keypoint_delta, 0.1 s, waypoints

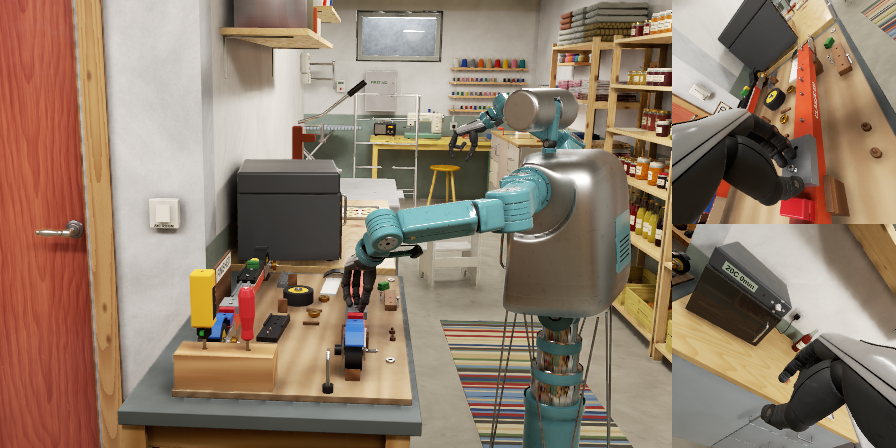R 430 277 2427, -17 98 5, -94 -18 30, 21, tips 15 22 125, 15 72 126, 6 44 74. L 53 500 1498, -7 100 3, 45 5 -89, 22, tips 15 -27 124, 24 -64 126, 6 -64 126. Base. Camera 1495, 0 21 98, 100 -1 0

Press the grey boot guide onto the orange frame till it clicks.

R500500500504501498495499501t500500500i500500499m500500500 L500472500498500504502501496t500497501i500500500m500499500 B500500500
